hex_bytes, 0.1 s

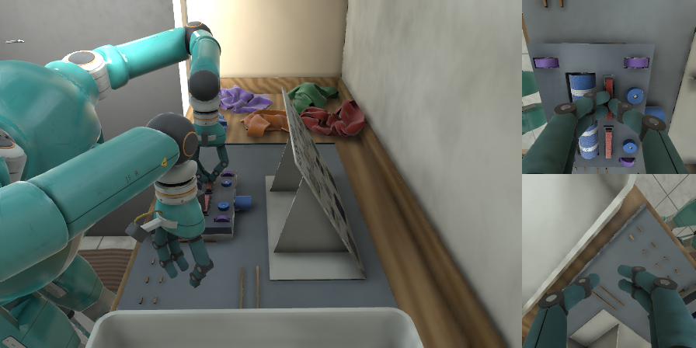R -122 473 524, 0 100 0, -74 0 67, 25, tips 0 -22 145, 12 20 146, -12 20 147. L -131 530 943, -1 100 -1, 100 1 -4, 0, tips 0 8 146, 12 -7 147, -12 -8 146. Base. Camera 606, 0 49 87, 100 0 0

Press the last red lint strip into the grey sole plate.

800800800800800800CCF800800800800800800800800800800801815800800800FFF8007F17FA80080D7FA800800800800800800
